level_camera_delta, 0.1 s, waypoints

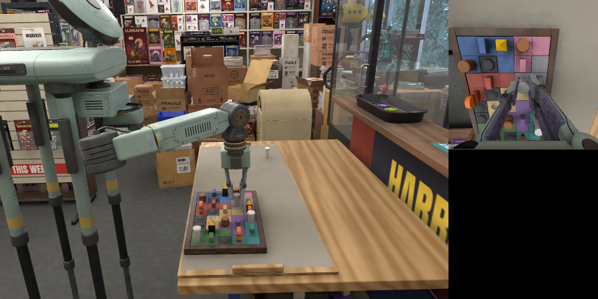R 28 479 932, 2 100 0, 100 -2 0, 19. Base. Camera 550, -1 34 94, 100 2 0

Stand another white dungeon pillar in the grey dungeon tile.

R500500500500500502510 B500500500
